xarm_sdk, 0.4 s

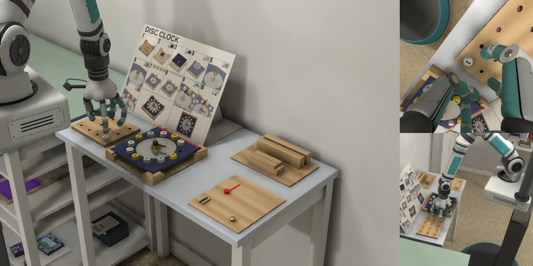R 401 245 77, 0 0 -100, 100 -5 0, 62, tips 0 20 119, 47 -15 147, 28 39 147, -29 39 147, -47 -15 147. Base. Camera -260 -1207 923, 50 71 -49, 81 -58 -1
arm.set_servo_cartesian([401.2, 244.6, 77.2, -179.9, 0.1, 87.4])
arm.set_gripper_position(332)
arm.move_thumb(0.0, 19.9, 118.9)
arm.move_index(46.6, -15.4, 147.0)
arm.move_middle(28.1, 39.2, 146.6)
arm.move_ring(-28.7, 38.9, 146.7)
arm.move_little(-46.8, -15.4, 147.0)
base.move(0.0, 0.0, 0.0)

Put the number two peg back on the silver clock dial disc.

arm.set_gripper_position(277)
arm.move_thumb(0.0, 2.3, 130.7)
arm.move_index(46.8, -15.6, 147.0)
arm.move_middle(28.5, 40.1, 146.4)
arm.move_ring(-28.9, 39.2, 146.9)
arm.move_little(-47.0, -15.5, 147.0)
base.move(0.0, -0.1, 0.0)
